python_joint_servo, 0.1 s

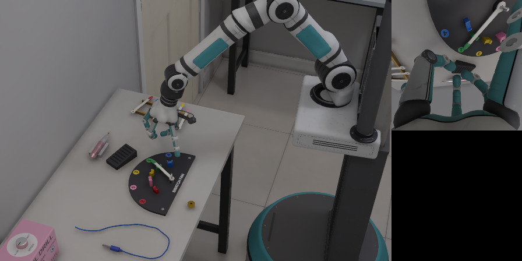R joints -24 32 100 0 32 -9, 629 249 910, 26 11 -96, 81 52 28, 18, tips 0 -17 133, 113 -36 129, 10 14 133, -10 14 133, -113 -36 129. Torso joints 648. Base. Camera 118 1764 2300, 18 -74 -65, -97 -24 0
arm.servo_j([-0.411, 0.561, 1.740, 0.000, 0.554, -0.160])
arm.gripper.move(0.018)
arm.move_thumb(0.000, -0.017, 0.133)
arm.move_index(0.113, -0.036, 0.129)
arm.move_middle(0.010, 0.014, 0.133)
arm.move_ring(-0.010, 0.014, 0.133)
arm.move_little(-0.113, -0.036, 0.129)
torso.move(0.648)
base.move(0.000, 0.000, 0.000)

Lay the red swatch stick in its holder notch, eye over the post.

arm.servo_j([-0.339, 0.534, 1.788, 0.000, 0.443, -0.088])
arm.move_middle(0.011, 0.014, 0.133)
